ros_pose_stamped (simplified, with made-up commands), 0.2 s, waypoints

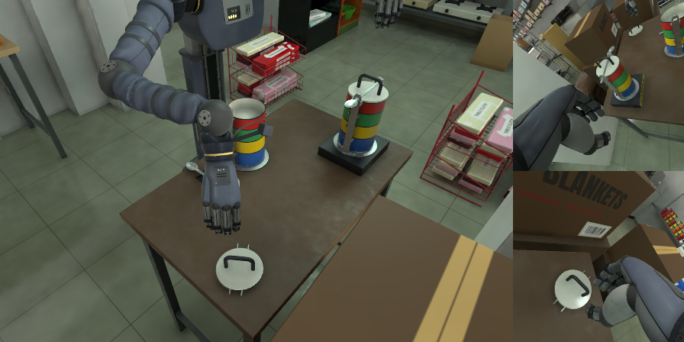R 637 -484 142, -1 0 -100, 81 -58 -1, 32, tips 15 23 125, 21 71 126, 4 70 125, -13 71 121, -28 72 110. L 468 296 324, 6 -7 -100, -67 74 -10, 26, tips 15 -26 124, 21 -68 126, 4 -67 125, -12 -68 122, -28 -70 109. Camera 1018 -771 734, -53 50 -69, 69 72 0
right_pose: {position: {x: 0.6373, y: -0.4835, z: 0.1424}, orientation: {x: -0.890, y: -0.456, z: 0.002, w: 0.003}}
right_gripper: {position: 0.0321}
right_thumb: {thumb_x: 0.0153, thumb_y: 0.0233, thumb_z: 0.1245}
right_index: {index_x: 0.0205, index_y: 0.0706, index_z: 0.1256}
right_middle: {middle_x: 0.0038, middle_y: 0.0702, middle_z: 0.1254}
right_ring: {ring_x: -0.0128, ring_y: 0.0709, ring_z: 0.1212}
right_little: {little_x: -0.0277, little_y: 0.0723, little_z: 0.1095}
left_pose: {position: {x: 0.4683, y: 0.2958, z: 0.3244}, orientation: {x: -0.358, y: 0.932, z: -0.045, w: 0.016}}
left_gripper: {position: 0.0261}
left_thumb: {thumb_x: 0.0152, thumb_y: -0.0263, thumb_z: 0.1245}
left_index: {index_x: 0.0211, index_y: -0.0677, index_z: 0.1255}
left_middle: {middle_x: 0.0038, middle_y: -0.0671, middle_z: 0.1250}
left_ring: {ring_x: -0.0124, ring_y: -0.0679, ring_z: 0.1216}
left_little: {little_x: -0.0277, little_y: -0.0699, little_z: 0.1091}

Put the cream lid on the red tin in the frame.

right_pose: {position: {x: 0.6662, y: -0.4956, z: 0.1042}, orientation: {x: -0.905, y: -0.425, z: 0.001, w: -0.001}}
right_thumb: {thumb_x: 0.0154, thumb_y: 0.0231, thumb_z: 0.1245}
right_middle: {middle_x: 0.0035, middle_y: 0.0700, middle_z: 0.1254}
right_little: {little_x: -0.0278, little_y: 0.0724, little_z: 0.1095}
left_pose: {position: {x: 0.4682, y: 0.2960, z: 0.3243}, orientation: {x: -0.359, y: 0.932, z: -0.045, w: 0.016}}
left_gripper: {position: 0.0256}
left_thumb: {thumb_x: 0.0151, thumb_y: -0.0264, thumb_z: 0.1245}
left_index: {index_x: 0.0211, index_y: -0.0679, index_z: 0.1256}
left_middle: {middle_x: 0.0038, middle_y: -0.0664, middle_z: 0.1247}
left_ring: {ring_x: -0.0124, ring_y: -0.0680, ring_z: 0.1216}
left_little: {little_x: -0.0278, little_y: -0.0700, little_z: 0.1091}
